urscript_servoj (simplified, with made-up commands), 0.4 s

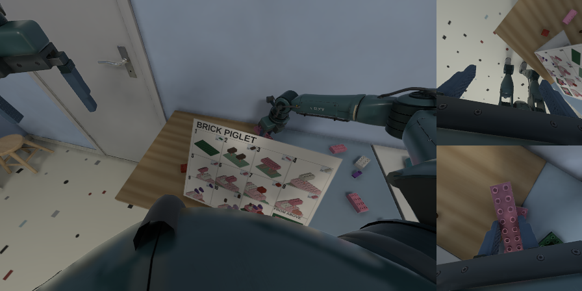R joints 73 53 -98 76 -99 53 16, 547 -358 831, 23 4 -97, 19 -98 0, 30. L joints 124 47 -100 106 116 -98 59, 407 199 1186, 0 0 -100, 0 -100 0, 110. Torso joints 444. Base. Head -15 50. Camera 104 -20 1367, 62 -17 -77, -26 -97 0
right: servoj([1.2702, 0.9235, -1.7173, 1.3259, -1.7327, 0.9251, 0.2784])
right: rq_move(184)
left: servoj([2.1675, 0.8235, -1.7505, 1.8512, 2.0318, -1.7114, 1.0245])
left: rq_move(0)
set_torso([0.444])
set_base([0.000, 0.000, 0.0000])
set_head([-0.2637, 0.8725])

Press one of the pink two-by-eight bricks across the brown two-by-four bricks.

right: servoj([1.2310, 1.1734, -1.6863, 1.4349, -1.5848, 0.8969, -0.2402])
right: rq_move(255)
set_head([-0.2614, 0.8702])
